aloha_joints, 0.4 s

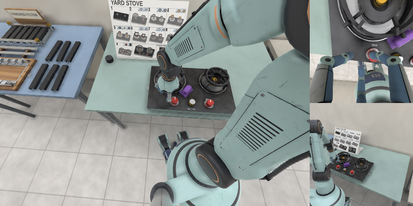R joints -10 2 134 -7 35 146, 296 42 127, -1 -4 -100, -66 -75 4, 46, tips 0 -31 146, 26 16 146, -27 16 146. Torso joints 220. Base. Head -17 66. Camera 32 191 665, 39 -12 -91, -30 -96 0
[-0.169, 0.032, 2.338, -0.121, 0.619, 2.556, 0.32, 0.000, -0.031, 0.146, 0.026, 0.016, 0.146, -0.027, 0.016, 0.146, 0.220, 0.000, 0.000, 0.000, -0.300, 1.148]

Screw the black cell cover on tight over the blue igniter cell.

[-0.168, 0.031, 2.340, -0.121, 0.619, 2.555, 0.32, 0.000, -0.031, 0.146, 0.026, 0.015, 0.146, -0.027, 0.016, 0.146, 0.220, 0.041, 0.060, -0.002, -0.301, 1.146]
